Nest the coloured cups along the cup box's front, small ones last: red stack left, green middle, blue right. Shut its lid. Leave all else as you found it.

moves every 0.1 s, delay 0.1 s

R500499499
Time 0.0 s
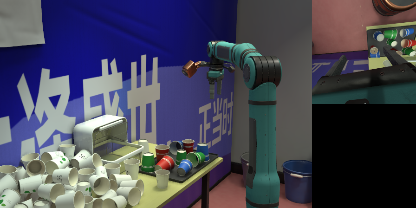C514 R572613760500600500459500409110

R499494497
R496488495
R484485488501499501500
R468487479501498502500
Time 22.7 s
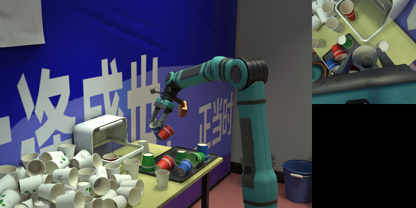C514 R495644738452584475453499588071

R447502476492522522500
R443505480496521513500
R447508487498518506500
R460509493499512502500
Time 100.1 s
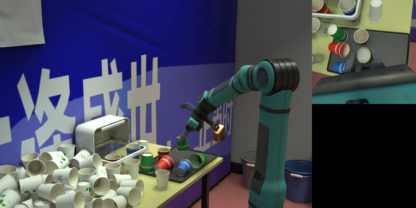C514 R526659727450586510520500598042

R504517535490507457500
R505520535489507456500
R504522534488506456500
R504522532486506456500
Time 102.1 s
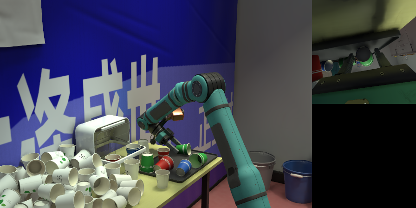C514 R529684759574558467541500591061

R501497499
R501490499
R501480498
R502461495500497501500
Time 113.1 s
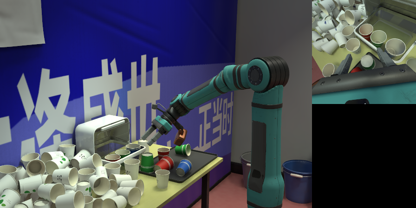C514 R486654702430567474465499594075

hold
R501499499
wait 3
R500507499500500500497
R500516500
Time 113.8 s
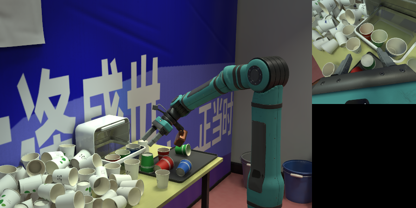C514 R486654702430567474465500593075

R501528500
R501534500
R501534499
R501530499
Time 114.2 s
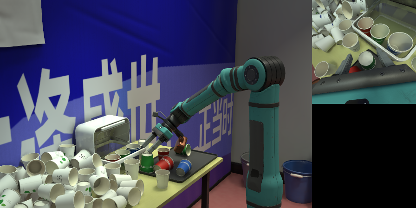C514 R486664702430567474464500593072

R501521499
R501514499
R500506499
hold
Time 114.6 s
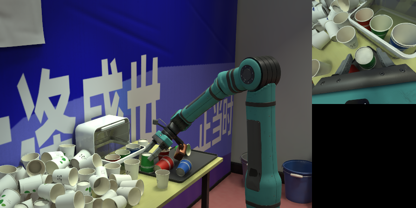C514 R486672702430567474464500593072

R500499499500500499500
hold
hold
hold
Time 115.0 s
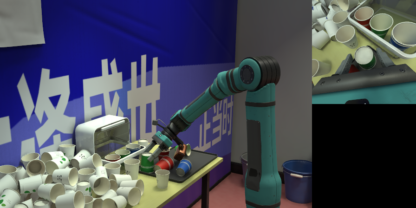C514 R486672702431567474464500593072

R501499499500500500477
hold
hold
R500499499
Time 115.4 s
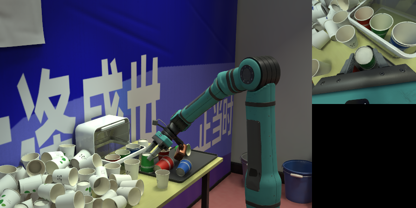C514 R486672702431567473464500593053

hold
hold
hold
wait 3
R500490499
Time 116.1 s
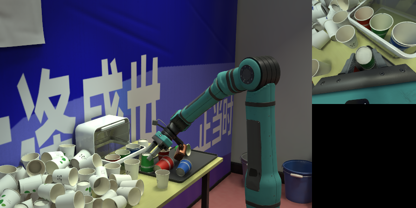C514 R486672702431567473464500593049

R501480499501498500500
R502464497502490497500
R504455496504479494500
R508455497507469489500
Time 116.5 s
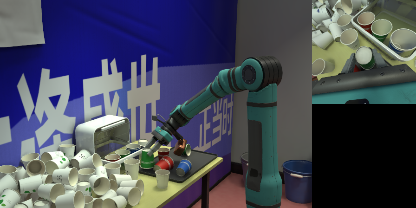C514 R486665702434569470459500591049

R513463499510462487500
R520472502512460486500
R527478506514459487500
R534482510515459489500
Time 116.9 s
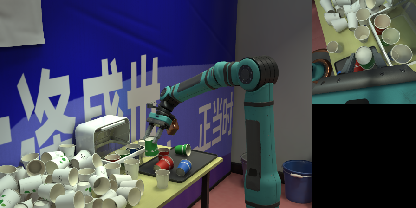C514 R491653702462581456424499565049

R539485513516458491500
R542490515516457494500
R544495517516457496500
R544500518517458498500
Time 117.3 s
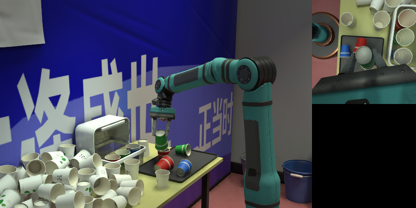C514 R504648707492592462402499520049

R544504518518459500500
R542508518519459503500
R539511519520460506500
R536513519521462509500
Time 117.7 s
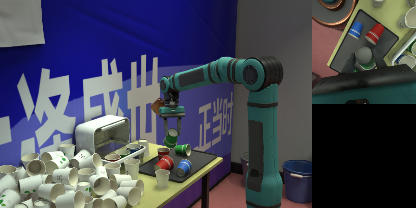C514 R519650714505598482405499470049

R533514519522463512500
R530514518521465515500
R527514517520466517500
R523514516517468518500
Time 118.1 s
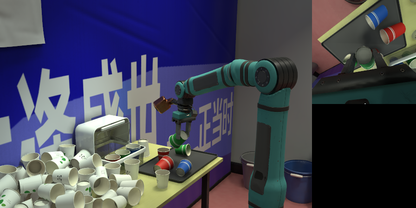C514 R530655720492599507428499431049

R521514515515469519500
R518513513512470519500
R516513511510471519500
R513514509507471519500
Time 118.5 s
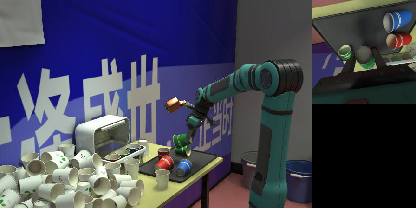C514 R537660726465592515458499409049

R512515507505469519500
R509518505503467520500
R507520502502465521500
R503525499500466521500
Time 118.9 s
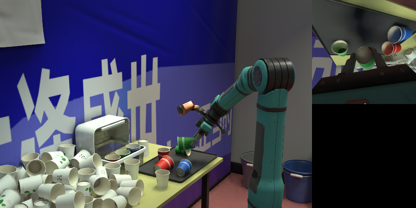C514 R541666728441581502495499400049

R501528496498468519500
R499532494497475514500
R499532495497483509500
R499526496498491504500
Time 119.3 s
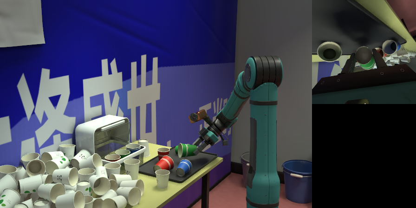C514 R541677728428566478530501405049

R500518497
R500509498
hold
hold
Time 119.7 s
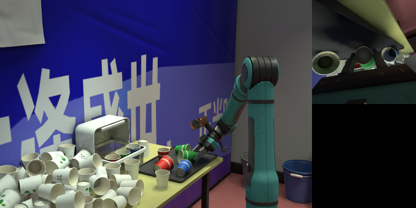C514 R541683727428564473535500406049

R501499499
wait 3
R500499499500500500518
hold
hold
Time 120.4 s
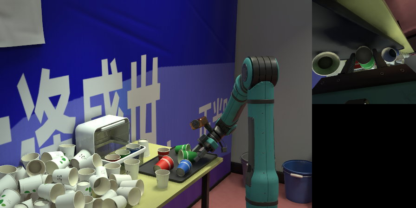C514 R541683727428564473535500406060

hold
R501494499
R501485499
R500471498502500496500
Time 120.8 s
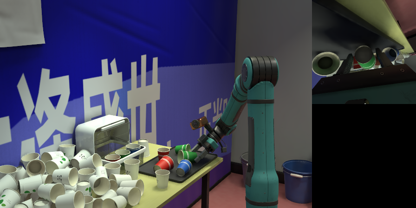C514 R541683727428564473535500406067

R499456498505500488500
R496450496508500477500
R493453493512500468500
R489464492514500462500
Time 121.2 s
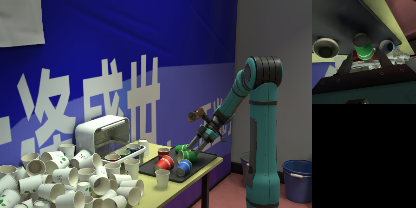C514 R541671727437574476535500406067

R485474493516499460500
R482482494516500460500
R479488493515500461500
R478494493514500463500
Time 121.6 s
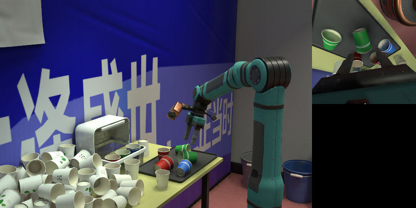C514 R536661724478597491535499407067

R477500493513500465500
R481506494511500472500
R488510495508500482500
R495511497504499491500
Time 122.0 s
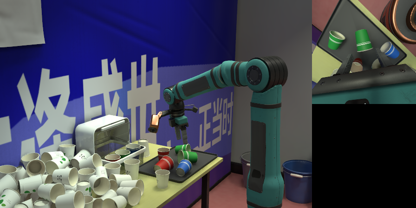C514 R528660722521598507535499406067

hold
hold
hold
hold
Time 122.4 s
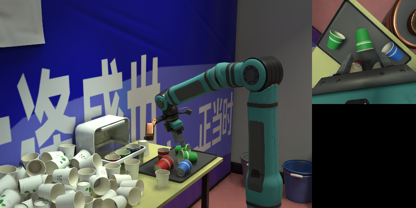C514 R526663721528595511536500407067

hold
R501507499500500500518
R501516499
R501528499
R501534499
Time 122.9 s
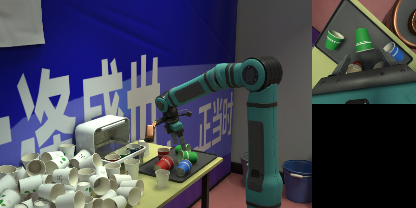C514 R527667721529595511536500407085

R500534499
R500529498
R500520499
R501513499
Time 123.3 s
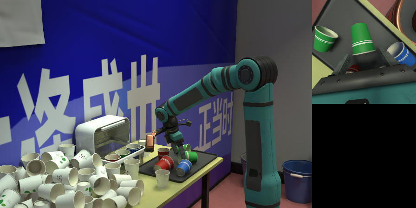C514 R526678721529595511536500407085

R501506499
hold
hold
hold
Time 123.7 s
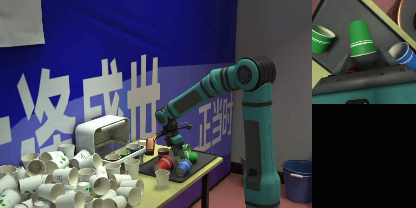C514 R527681721528595511536500407085

hold
R500499499500500500478
hold
hold
hold
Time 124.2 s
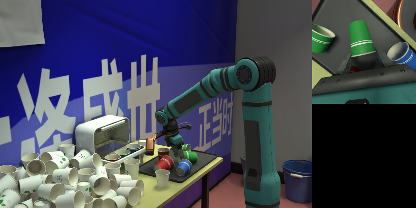C514 R527681721529595510536500407068

hold
hold
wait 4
R501489499
R500478499500500502500
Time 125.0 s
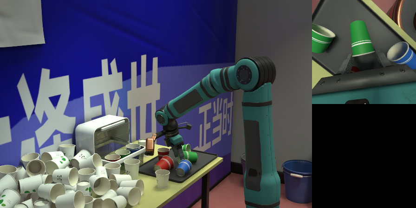C514 R527681721529595510536500407064

R498460498497500510500
R493448496493500520500
R483444493489501531500
R471447489487504537500
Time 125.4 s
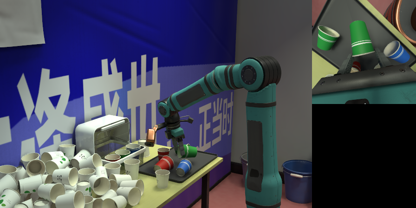C514 R526671721519598507536500407064

R457453484487507541500
R448458480487509541500
R441463478489511542500
R437469478490512542500
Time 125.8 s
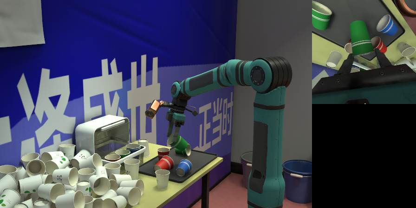C514 R513653716473596492529501404064

R433477480491513541500
R429484484493513540500
R425491491495513535500
R423496496497512531500
